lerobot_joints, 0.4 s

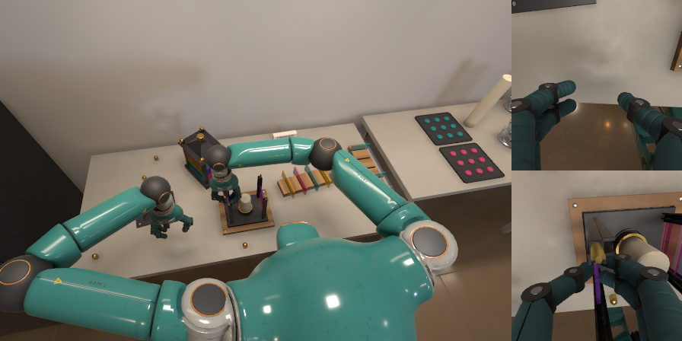R joints 98 9 -76 70 -92 90 -4, 416 122 105, -1 -6 -100, -9 -99 6, 2, tips 0 -11 145, 12 8 147, -12 9 146. L joints 80 91 -77 129 -87 76 -39, 340 312 123, 0 1 -100, -9 -100 -1, 46, tips 0 32 145, 12 -31 147, -12 -31 147. Torso joints 483. Base. Camera -83 189 953, 57 -19 -80, -27 -96 3
{"right_j1.pos": 97.6, "right_j2.pos": 9.1, "right_j3.pos": -76.1, "right_j4.pos": 70.3, "right_j5.pos": -91.7, "right_j6.pos": 89.8, "right_j7.pos": -4.4, "right_grip.pos": 2, "right_thumb_x.pos": 0.0, "right_thumb_y.pos": -10.5, "right_thumb_z.pos": 145.1, "right_index_x.pos": 11.5, "right_index_y.pos": 8.4, "right_index_z.pos": 146.7, "right_middle_x.pos": -11.5, "right_middle_y.pos": 8.6, "right_middle_z.pos": 146.2, "left_j1.pos": 79.7, "left_j2.pos": 91.2, "left_j3.pos": -77.1, "left_j4.pos": 128.9, "left_j5.pos": -87.2, "left_j6.pos": 76.0, "left_j7.pos": -39.5, "left_grip.pos": 36, "left_thumb_x.pos": 0.0, "left_thumb_y.pos": 32.1, "left_thumb_z.pos": 145.3, "left_index_x.pos": 11.5, "left_index_y.pos": -31.0, "left_index_z.pos": 146.9, "left_middle_x.pos": -11.5, "left_middle_y.pos": -30.7, "left_middle_z.pos": 146.6, "t1.pos": 483.2, "forward.pos": 0.0, "left.pos": 0.0, "turn_left.pos": 0.0}

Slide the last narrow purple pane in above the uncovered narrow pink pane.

{"right_j1.pos": 97.6, "right_j2.pos": 9.1, "right_j3.pos": -76.1, "right_j4.pos": 70.3, "right_j5.pos": -91.7, "right_j6.pos": 89.8, "right_j7.pos": -4.4, "right_grip.pos": 8, "right_thumb_x.pos": 0.0, "right_thumb_y.pos": -13.5, "right_thumb_z.pos": 144.1, "right_index_x.pos": 11.5, "right_index_y.pos": 13.1, "right_index_z.pos": 145.5, "right_middle_x.pos": -11.5, "right_middle_y.pos": 13.3, "right_middle_z.pos": 145.1, "left_j1.pos": 79.7, "left_j2.pos": 91.2, "left_j3.pos": -77.2, "left_j4.pos": 128.9, "left_j5.pos": -87.2, "left_j6.pos": 76.0, "left_j7.pos": -39.4, "left_grip.pos": 36, "left_thumb_x.pos": 0.0, "left_thumb_y.pos": 32.6, "left_thumb_z.pos": 145.3, "left_index_x.pos": 11.5, "left_index_y.pos": -31.2, "left_index_z.pos": 146.9, "left_middle_x.pos": -11.5, "left_middle_y.pos": -30.8, "left_middle_z.pos": 146.5, "t1.pos": 483.3, "forward.pos": 0.0, "left.pos": -0.1, "turn_left.pos": 0.0}
